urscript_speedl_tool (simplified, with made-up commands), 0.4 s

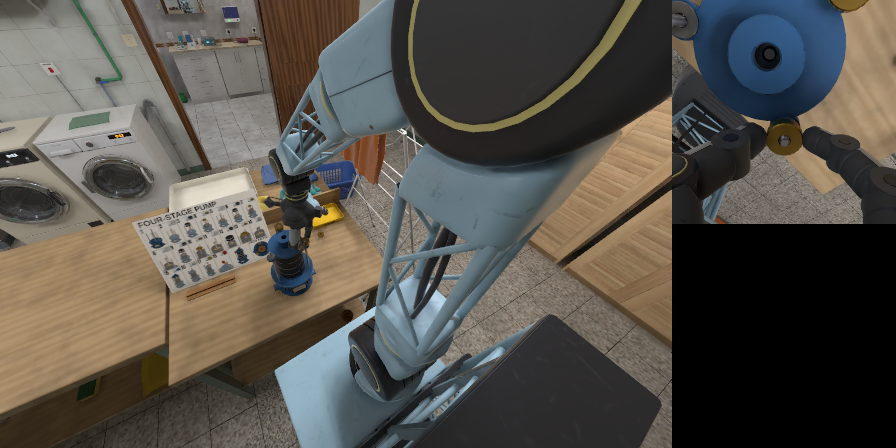R -102 560 455, 0 100 0, 29 0 96, 27, tips 0 -26 176, 30 124 157, 0 25 179, -30 124 157. Base. Camera 1631, 0 73 68, 100 0 0

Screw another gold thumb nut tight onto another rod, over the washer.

speedl(in_tool([-0.002, 0.000, 0.001, 0.00, -0.02, 1.42]), a=5)
rq_move(239)
set_thumb([0.000, 0.018, -0.007])
set_index([0.000, -0.018, 0.016])
set_middle([0.000, -0.041, -0.015])
set_ring([0.000, -0.018, 0.015])
set_base([0.000, 0.000, 0.000])
